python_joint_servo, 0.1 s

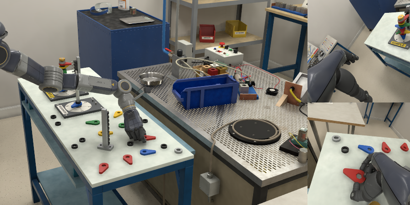R joints 44 57 63 29 -96 -71 132, 243 -746 -3, 0 -41 -91, -100 -1 0, 21, tips 17 22 106, 17 72 107, 6 43 74, -10 40 66, -22 39 59. L joints 7 105 -81 89 -112 94 -100, 491 -50 342, 0 0 -100, -100 0 0, 96, tips 15 12 123, 21 -106 124, 4 -106 125, -13 -107 122, -28 -104 102. Torso joints 648. Base. Camera -1335 -691 886, 91 -5 -41, -5 -100 2
right.servo_j([0.765, 0.990, 1.092, 0.499, -1.681, -1.243, 2.305])
right.gripper.move(0.021)
right.move_thumb(0.017, 0.022, 0.106)
right.move_index(0.017, 0.072, 0.107)
right.move_middle(0.006, 0.043, 0.074)
right.move_ring(-0.010, 0.040, 0.066)
right.move_little(-0.022, 0.039, 0.059)
left.servo_j([0.118, 1.837, -1.410, 1.551, -1.949, 1.643, -1.742])
left.gripper.move(0.096)
left.move_thumb(0.015, 0.012, 0.123)
left.move_index(0.021, -0.106, 0.124)
left.move_middle(0.004, -0.106, 0.125)
left.move_ring(-0.013, -0.107, 0.122)
left.move_little(-0.028, -0.104, 0.102)
torso.move(0.648)
base.move(0.000, 0.000, 0.000)

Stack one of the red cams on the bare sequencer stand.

right.servo_j([0.765, 0.988, 1.092, 0.500, -1.681, -1.242, 2.306])
right.gripper.move(0.019)
right.move_thumb(0.016, 0.021, 0.106)
right.move_index(0.017, 0.069, 0.108)
right.move_ring(-0.010, 0.040, 0.065)
right.move_little(-0.021, 0.039, 0.059)
left.servo_j([0.117, 1.837, -1.410, 1.549, -1.949, 1.643, -1.743])
